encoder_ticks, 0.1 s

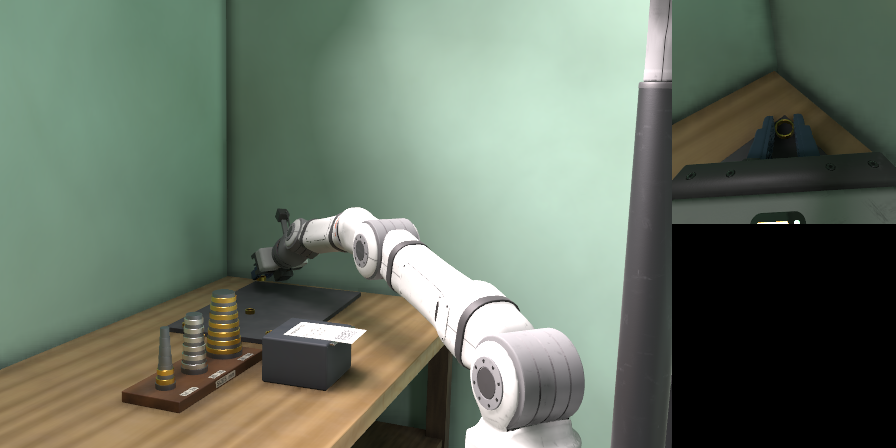R joints 45 72 32 26 19 151, 758 -646 35, 70 -49 -51, -57 -82 0, 23. Torso joints 359. Base. Camera -77 1003 465, 36 -92 -17, -93 -37 2
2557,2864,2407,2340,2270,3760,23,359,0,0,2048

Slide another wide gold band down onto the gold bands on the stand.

2543,2756,2581,2404,2207,3698,15,359,0,0,2048
